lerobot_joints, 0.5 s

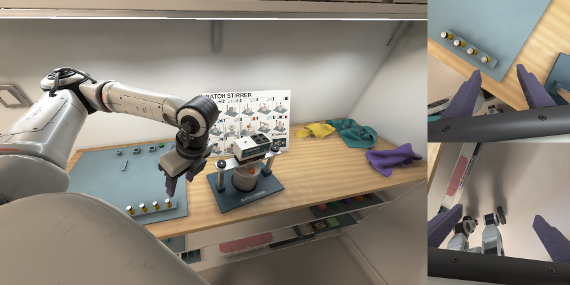R joints 116 62 -85 115 -66 110 -97, 360 -280 1128, 0 0 -100, -43 -90 0, 128. L joints 100 55 -95 134 -82 105 -19, 297 268 981, -9 28 -95, 99 -11 -13, 64. Torso joints 380. Base. Head 33 40. Camera 141 46 1359, 64 42 -64, 54 -84 0
{"right_j1.pos": 116.2, "right_j2.pos": 62.2, "right_j3.pos": -85.0, "right_j4.pos": 114.9, "right_j5.pos": -65.9, "right_j6.pos": 109.8, "right_j7.pos": -97.2, "right_grip.pos": 100, "left_j1.pos": 99.9, "left_j2.pos": 55.3, "left_j3.pos": -95.3, "left_j4.pos": 134.0, "left_j5.pos": -82.1, "left_j6.pos": 105.3, "left_j7.pos": -18.7, "left_grip.pos": 50, "t1.pos": 380.0, "forward.pos": 0.0, "left.pos": 0.0, "turn_left.pos": 0.0, "pan.pos": 33.0, "tilt.pos": 40.0}

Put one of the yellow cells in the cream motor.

{"right_j1.pos": 116.4, "right_j2.pos": 62.1, "right_j3.pos": -84.9, "right_j4.pos": 114.8, "right_j5.pos": -65.8, "right_j6.pos": 109.9, "right_j7.pos": -97.2, "right_grip.pos": 100, "left_j1.pos": 106.1, "left_j2.pos": 51.6, "left_j3.pos": -114.6, "left_j4.pos": 133.5, "left_j5.pos": -81.3, "left_j6.pos": 102.3, "left_j7.pos": 17.3, "left_grip.pos": 50, "t1.pos": 379.5, "forward.pos": 0.0, "left.pos": 0.0, "turn_left.pos": 0.0, "pan.pos": 32.9, "tilt.pos": 40.0}
